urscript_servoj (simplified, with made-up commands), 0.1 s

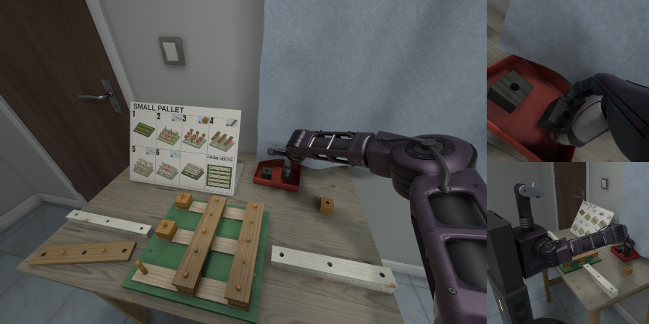R joints 102 27 -123 72 72 -50 72, 662 -166 42, 0 1 -100, 97 -25 -1, 35, tips 13 14 104, 21 61 105, 6 61 105, -9 36 47, -18 35 42. Torso joints 551. Base. Camera 139 -2 489, 79 0 -62, 0 -100 0
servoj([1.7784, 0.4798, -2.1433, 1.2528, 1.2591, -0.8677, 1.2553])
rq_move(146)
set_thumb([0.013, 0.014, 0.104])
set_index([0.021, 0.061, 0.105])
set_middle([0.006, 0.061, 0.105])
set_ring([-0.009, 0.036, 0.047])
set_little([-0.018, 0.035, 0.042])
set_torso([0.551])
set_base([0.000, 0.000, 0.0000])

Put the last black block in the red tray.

servoj([1.7381, 0.4687, -2.1621, 1.2373, 1.2217, -0.8296, 1.2944])
rq_move(192)
set_thumb([0.014, 0.037, 0.098])
set_index([0.019, 0.049, 0.102])
set_middle([0.005, 0.050, 0.101])
